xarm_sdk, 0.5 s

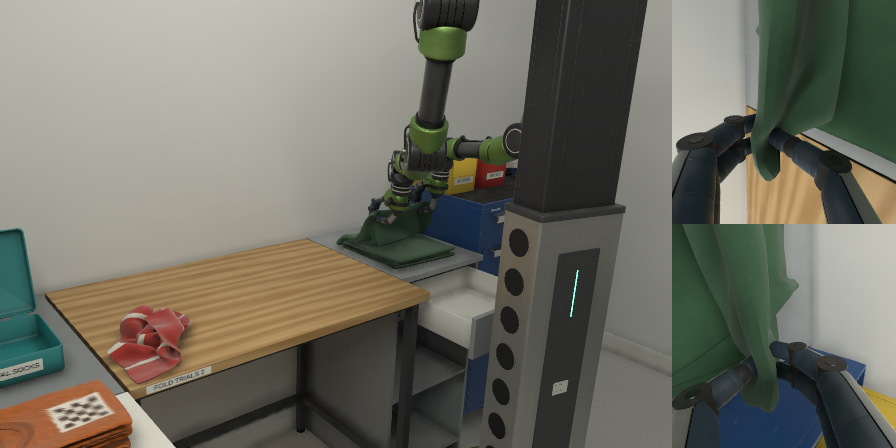R 679 -130 957, 67 16 -72, 70 17 69, 4, tips 0 -26 143, 12 -5 144, -12 -6 144. L 614 60 932, 67 16 -72, -70 -17 -69, 2, tips 0 -7 141, 12 -27 146, -12 -26 146. Base. Camera -1100 1046 1497, 86 -42 -28, -43 -90 3
right.set_servo_cartesian([678.9, -130.3, 956.8, 136.1, -0.1, 103.6])
right.set_gripper_position(25)
right.move_thumb(0.0, -26.3, 143.3)
right.move_index(11.5, -5.5, 143.9)
right.move_middle(-11.5, -5.7, 143.8)
left.set_servo_cartesian([613.9, 59.9, 932.2, -136.2, 0.0, -76.2])
left.set_gripper_position(16)
left.move_thumb(0.0, -6.8, 140.8)
left.move_index(11.5, -26.7, 146.2)
left.move_middle(-11.5, -26.0, 145.6)
base.move(0.0, 0.0, 0.0)

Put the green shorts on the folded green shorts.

right.set_servo_cartesian([665.3, -133.4, 943.1, 136.1, -0.1, 103.6])
right.set_gripper_position(0)
right.move_thumb(0.0, -9.0, 137.5)
right.move_index(11.5, -16.4, 136.8)
right.move_middle(-11.5, -16.8, 137.2)
left.set_servo_cartesian([600.1, 57.1, 919.3, -136.1, 0.0, -76.2])
left.set_gripper_position(0)
left.move_thumb(0.0, -19.8, 132.5)
left.move_index(11.5, -10.0, 141.2)
left.move_middle(-11.5, -11.6, 141.4)
base.move(0.0, -0.1, 0.0)
